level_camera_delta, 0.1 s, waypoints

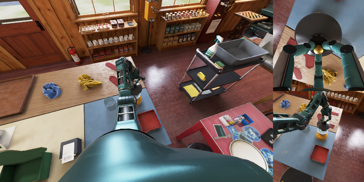R -26 633 522, -1 100 -1, -92 -1 -39, 20, tips 0 -18 152, 16 10 151, -15 9 152. Camera 1710, 0 81 58, 100 0 0

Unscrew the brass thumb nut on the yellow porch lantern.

R500499500501445500484t500515493i483490490m518490490
